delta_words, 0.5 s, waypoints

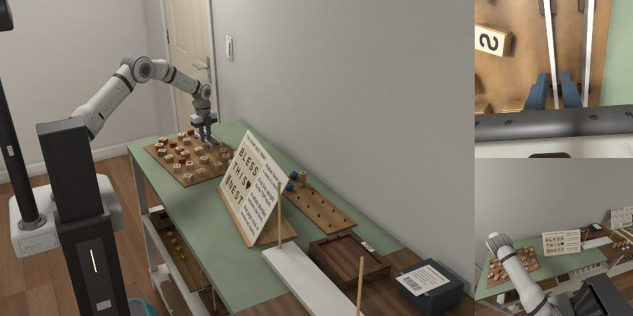R -192 940 2016, 1 100 0, 86 0 52, 20. Base. Camera 978, -2 46 89, 100 5 0

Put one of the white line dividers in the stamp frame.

R down 11 tipaway 0
